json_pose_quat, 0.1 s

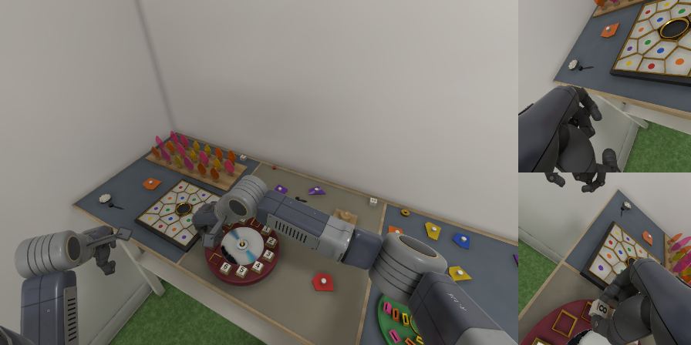R 465 177 846, 0 0 -100, 34 94 0, 7, tips 15 31 124, 16 61 125, 7 45 63, -10 43 56, -22 41 51. L 385 413 839, 0 0 -100, -86 -50 0, 25, tips 16 -19 106, 16 -75 107, 6 -44 74, -10 -40 66, -21 -39 60. Base. Camera 116 -12 1413, 74 12 -66, 14 -99 -2
{"right": {"position": [0.465, 0.177, 0.846], "rotation": [0.003, -0.173, -0.985, -0.002], "gripper": 0.007, "thumb": [0.015, 0.031, 0.124], "index": [0.016, 0.061, 0.125], "middle": [0.007, 0.045, 0.063], "ring": [-0.010, 0.043, 0.056], "little": [-0.022, 0.041, 0.051]}, "left": {"position": [0.385, 0.413, 0.839], "rotation": [0.001, 0.867, -0.499, 0.000], "gripper": 0.025, "thumb": [0.016, -0.019, 0.106], "index": [0.016, -0.075, 0.107], "middle": [0.006, -0.044, 0.074], "ring": [-0.010, -0.040, 0.066], "little": [-0.021, -0.039, 0.060]}, "base": [0.000, 0.000, 0.000]}

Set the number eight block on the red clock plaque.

{"right": {"position": [0.466, 0.178, 0.834], "rotation": [0.003, -0.178, -0.984, -0.002], "gripper": 0.000, "thumb": [0.017, 0.045, 0.120], "index": [0.017, 0.046, 0.120], "middle": [0.007, 0.044, 0.064], "little": [-0.021, 0.041, 0.052]}, "left": {"position": [0.384, 0.413, 0.839], "thumb": [0.016, -0.018, 0.107], "middle": [0.006, -0.044, 0.075], "ring": [-0.010, -0.040, 0.067]}}
